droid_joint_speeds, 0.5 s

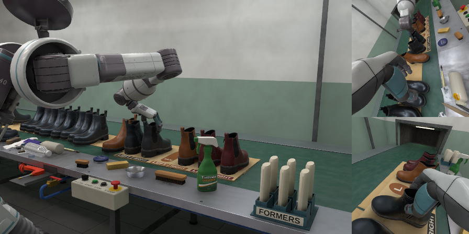R joints 124 10 -113 97 62 -100 172, 760 53 900, 41 7 -91, 25 -97 4, 39, tips 19 27 153, 29 84 154, 5 89 155. L joints 117 116 -81 128 108 -57 -44, 445 538 1062, 20 17 -96, -67 74 -1, 60, tips 21 -17 153, 30 -98 155, 6 -98 154. Torso joints 424. Base. Camera -403 -1236 1253, 71 68 -16, 69 -72 1

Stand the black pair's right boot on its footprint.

[-0.01, 0.00, 0.00, -0.01, -0.01, 0.01, 0.00, 0.78, -0.007, -0.060, 0.019, 0.001, 0.035, 0.011, -0.001, 0.026, 0.008, 0.00, -0.01, 0.00, 0.00, 0.00, 0.00, 0.01, 0.49, 0.000, 0.000, 0.000, 0.000, 0.000, 0.000, 0.000, 0.000, 0.000, -0.001, 0.000, 0.000, 0.000]
